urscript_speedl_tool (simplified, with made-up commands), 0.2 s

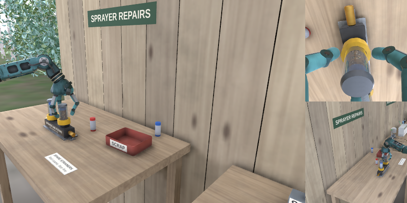R -417 336 977, -4 100 -1, -99 -4 -14, 58, tips 0 -38 152, 32 19 152, -32 18 152. Base. Camera 452, 1 27 96, 100 -2 0

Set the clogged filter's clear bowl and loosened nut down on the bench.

speedl(in_tool([-0.001, 0.001, -0.061, 0.16, -0.02, 0.24]), a=5)
rq_move(149)
set_thumb([0.000, -0.007, 0.000])
set_index([0.013, 0.004, 0.000])
set_middle([-0.013, 0.005, 0.000])
set_base([0.000, 0.000, 0.00])
